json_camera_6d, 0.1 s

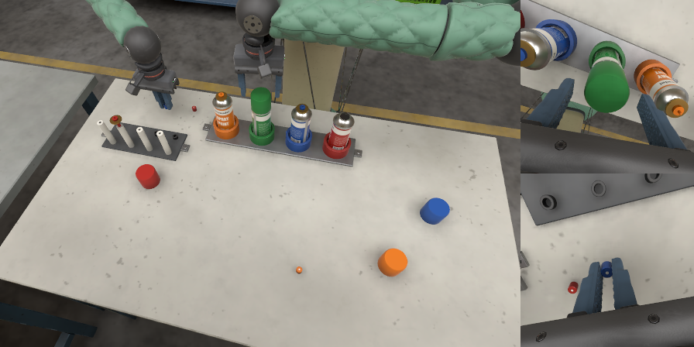R -288 -211 974, 3 53 85, -97 -19 15, 13. L 1 -209 809, 3 53 85, -100 -6 7, 75. Base. Camera 764, -3 -53 -85
{"right": {"position": [-0.288, -0.211, 0.974], "rotation": [-0.236, 0.828, -0.508, -0.971, -0.188, 0.146], "gripper": 0.013}, "left": {"position": [0.001, -0.209, 0.809], "rotation": [-0.087, 0.845, -0.527, -0.996, -0.061, 0.068], "gripper": 0.075}, "base": [0.000, 0.000, 0.000]}

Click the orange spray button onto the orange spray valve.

{"right": {"position": [-0.272, -0.236, 0.925], "rotation": [-0.237, 0.830, -0.505, -0.971, -0.188, 0.145], "gripper": 0.000}, "left": {"position": [0.004, -0.206, 0.782], "rotation": [-0.087, 0.846, -0.526, -0.996, -0.060, 0.069], "gripper": 0.035}, "base": [0.000, 0.000, 0.000]}
